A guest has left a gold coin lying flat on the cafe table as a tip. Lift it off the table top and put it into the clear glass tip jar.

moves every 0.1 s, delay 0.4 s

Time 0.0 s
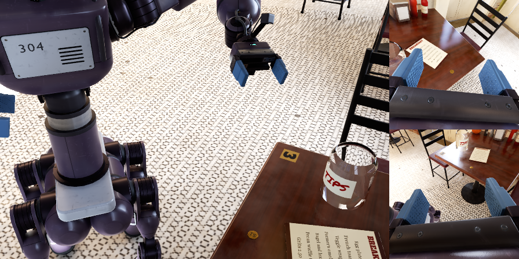C536 R412606405593526525529488405094e318661414 L541611453528524407406488468094e527574579

hold
L499504496
L498509491500500501500
L496518483501501502500
L494525477501501502500e524523476
L492532471502501503500e528529468
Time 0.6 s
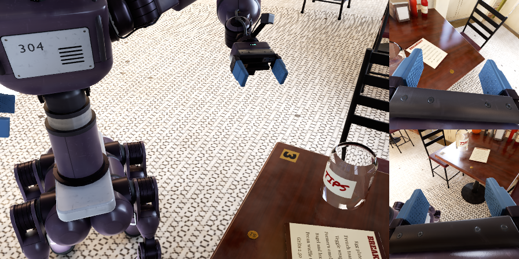C536 R412606405593526525529488405094e318661414 L541611453528524407406488468094e527574579

L491538467503502504500e531521458
L491539467504502505500
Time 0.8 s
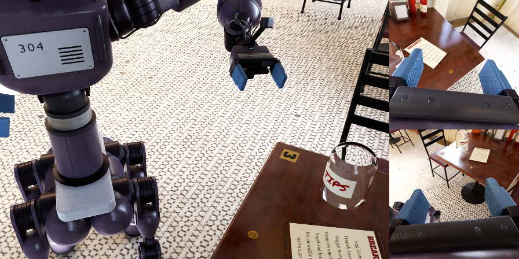C536 R412606405593526525529488405094e318661414 L540613450528524407406487469094e529576577

L492537469505502505500
L494533475505502505500
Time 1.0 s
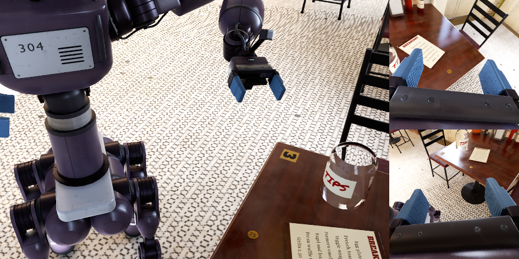C536 R412606405593526525529488405094e318661415 L539620444527525407406486469094e535580571

L496528479506502504500
L496525482506501504500
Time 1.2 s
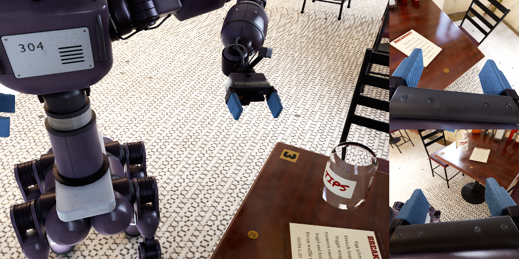C536 R412606405593526525529488405094e318661414 L536630435524529407406483470094e544587557

L497524484506501504500e510504472
Re500501500 L498525484507502505500e507515479
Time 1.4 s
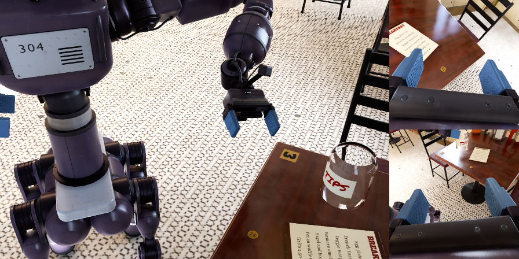C536 R412606405593526525529488405094e318661414 L535636430522532408406481471094e547587552

L497526483509502505500e505522481
L497527482510502505500e505523480
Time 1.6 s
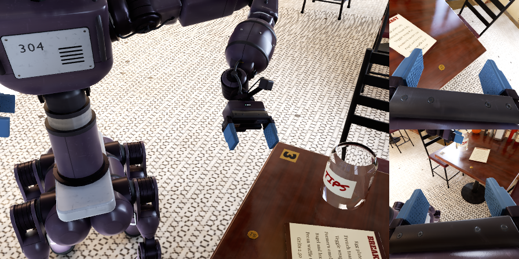C536 R412606405593526525529488405094e318661414 L534641426520537409406480471094e551586543

L497529483512502506500e505519477
L498528485514502506500e506507473
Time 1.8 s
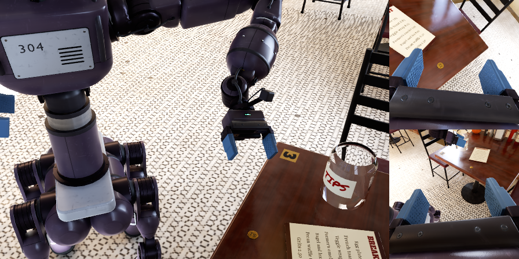C536 R412606405593526525529488405094e318661414 L534648422517543411407478471094e553589535

L499525487515502505500
L500520490516501504500
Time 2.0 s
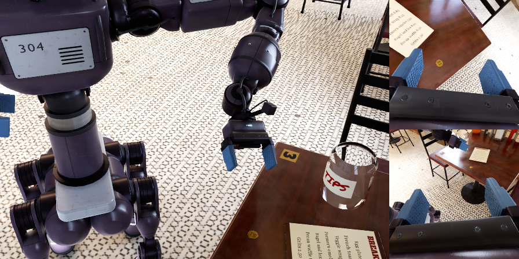C536 R412606405593526525529488405094e318661414 L533653419515548414407477471094e554592533

L500517494517500503500
L500513497517499502500
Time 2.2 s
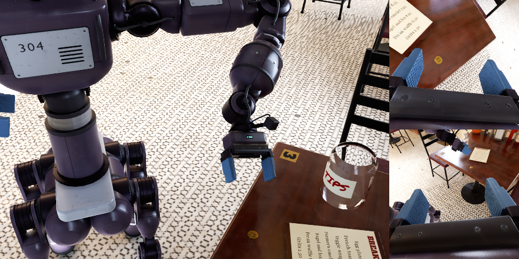C536 R412606405593526525529488405094e318661414 L532661414511559420408475469094e555598525

L500510498518498500500
L501508500518497497500
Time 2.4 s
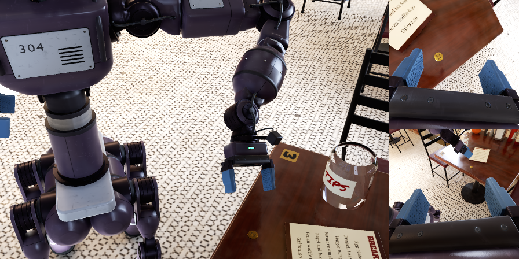C536 R412606405593526525529488405094e318661414 L532664412509566425408476468094e556597522

L502509499517497495500
L503516496514497494500
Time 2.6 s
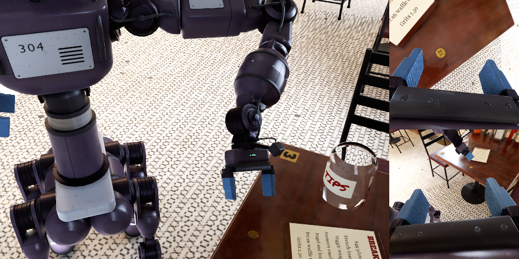C536 R412606405593526525529488405094e318661414 L532668411508577437409480464094e557596514

L504520493510497495500
L504520493506498497500
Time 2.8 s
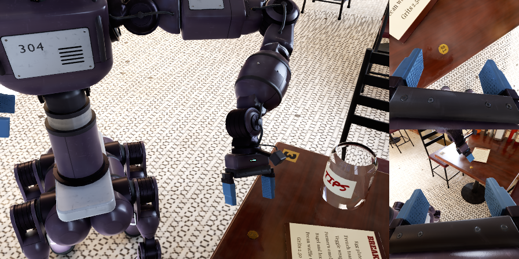C536 R412606405593526525529488405094e318661414 L533670411511585448409487460094e557597509

L503513495503499499500
L502506498
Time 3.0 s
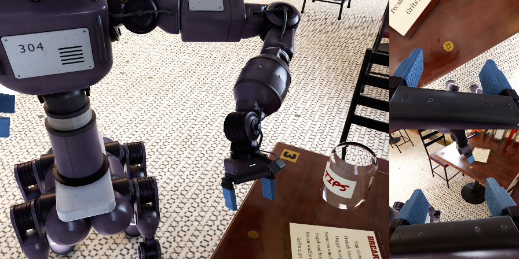C536 R412606405593526525529488405094e318661414 L533673410515589458410495457094e557601505

hold
hold
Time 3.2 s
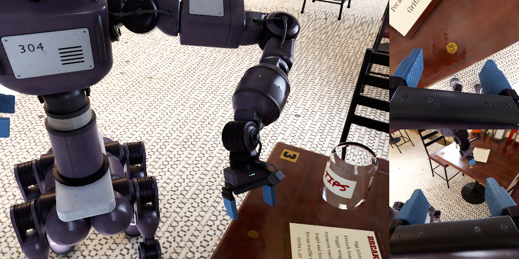C536 R412606405593526525529488405094e318661414 L534677409518591462410499456094e557603503

L502505496500500500460
L504510492500500500460
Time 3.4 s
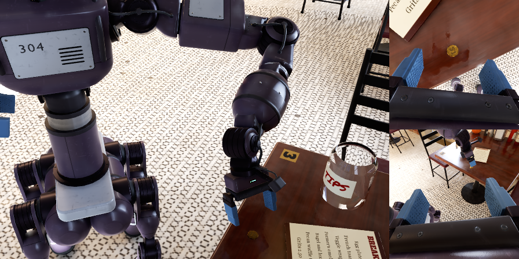C536 R412606405593526525529488405094e318661414 L534679408518591464410500455094e556606501

L506517489500500500460
L507521488
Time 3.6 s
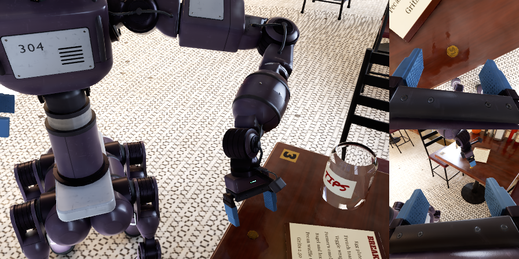C536 R412606405593526525529488405094e318661414 L535679408518591463410500455094e556606500

L506521490499500500460
L503519494499500500469
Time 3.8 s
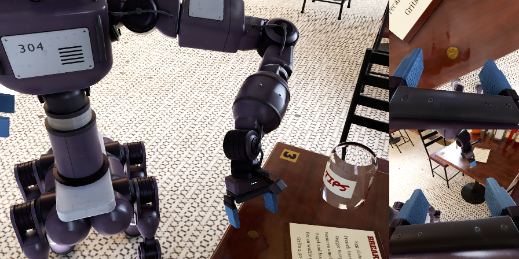C536 R412606406593526525529488405094e318661414 L535681407518591464410500455094e556607500

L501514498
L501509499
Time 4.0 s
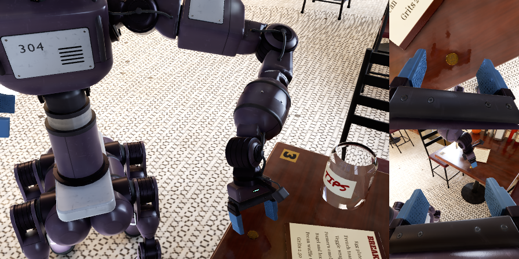C536 R412606405593526525529488405094e318661414 L537686404518591464410500456070e555612497

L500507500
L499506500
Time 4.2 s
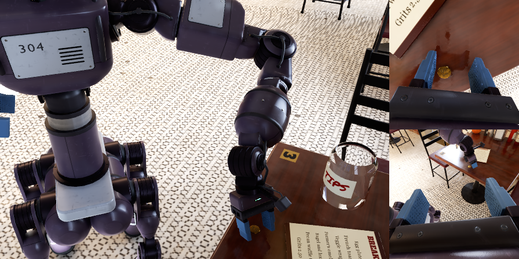C536 R412606405593526525529488405094e318661414 L538689402518591463410500455048e554613496

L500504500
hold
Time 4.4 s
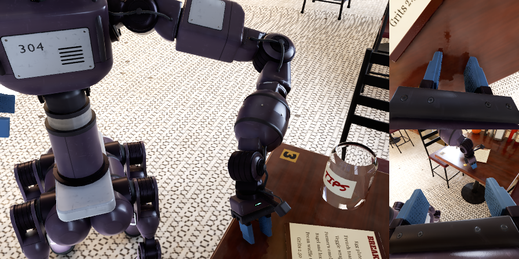C536 R412606405593526525529488405094e318661414 L538692402518591463410500456039e553616495

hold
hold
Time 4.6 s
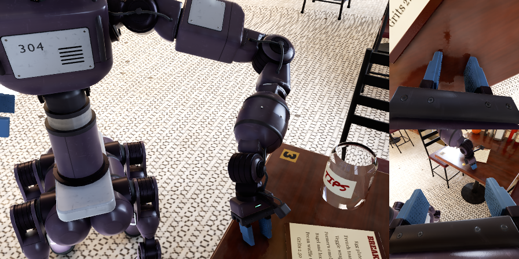C536 R412606405593526525529488405094e318661414 L538693402518591463410500456039e553617495

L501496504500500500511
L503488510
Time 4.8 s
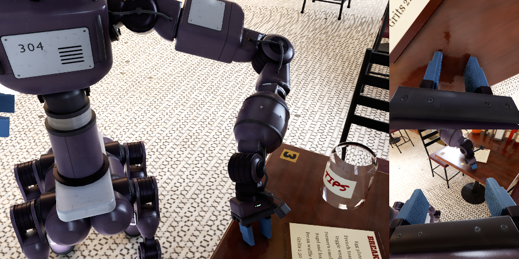C536 R412606406593526525529488405094e318661414 L538693402518591463410500456039e553617495

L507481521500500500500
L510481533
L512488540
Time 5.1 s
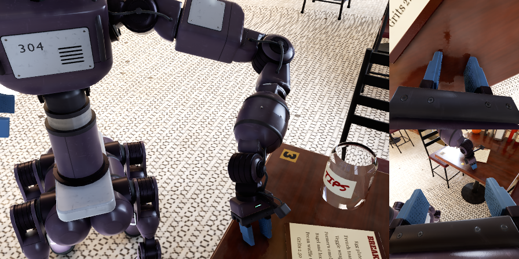C536 R412606405593526525529488405094e318661414 L538693402518591463410500456039e554616496

L512495540
L509499533
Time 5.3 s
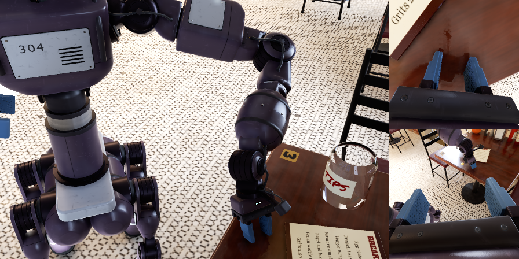C536 R412606405593526525529488405094e318661414 L539690405518591463410500456039e555611499

L506500523
L503501511
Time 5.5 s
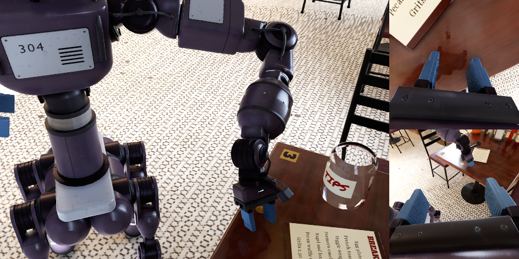C536 R412606406593526525529488405094e318661414 L541686413518591463410500456050e557604506

hold
L501500500
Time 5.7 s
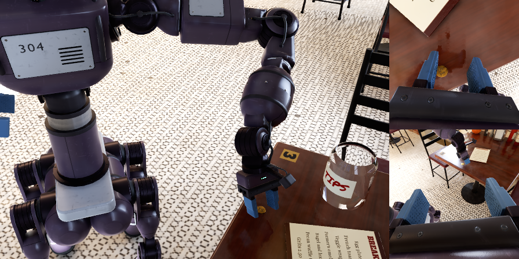C536 R412606405593526525529488405094e318661414 L544685421518591463410500456050e557599511

hold
hold
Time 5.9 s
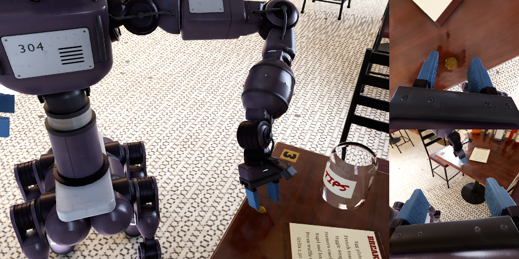C536 R412606405593526525529488405094e318661414 L545685425518591463410500456050e557597512

hold
L500505497500500500489
